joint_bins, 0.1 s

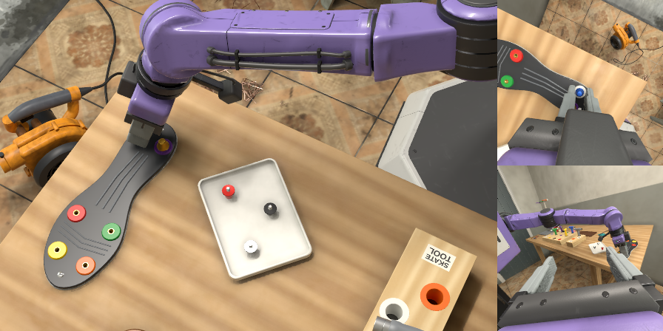R joints 154 82 13 110 26 -69 94, 457 -229 976, 15 99 -7, 99 -15 0, 94. L joints 89 -8 69 24 85 73 157, 715 7 787, 31 -12 -94, -56 -82 -8, 21. Torso joints 628. Camera 757 623 1738, -14 -47 -87, -94 35 -3

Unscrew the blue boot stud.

128 128 128 128 128 128 128 255 128 128 128 128 128 128 88 61 128
